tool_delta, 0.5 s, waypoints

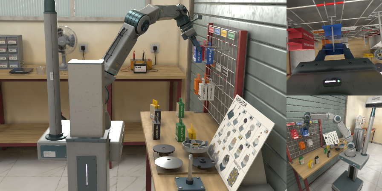R 301 241 2031, 51 86 3, 6 0 -100, 53. Base. Camera 674, 0 24 97, 100 -1 0

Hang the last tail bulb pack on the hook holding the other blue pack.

R517500518500500500497 B500500500
